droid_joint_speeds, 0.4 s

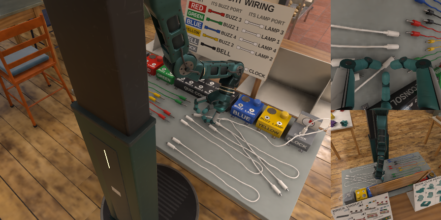R joints 27 9 66 -21 -103 -93, 274 -86 15, -25 49 -83, 58 76 28, 23, tips 0 -20 136, 17 10 136, -17 10 137. Torso joints 789. Base. Camera -417 -411 781, 57 43 -70, 60 -80 1

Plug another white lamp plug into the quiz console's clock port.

[-0.01, 0.01, -0.06, 0.01, 0.05, 0.03, 0.84, 0.000, 0.000, 0.000, 0.000, 0.000, 0.000, 0.000, 0.000, 0.000, 0.000, 0.000, 0.000, 0.000]
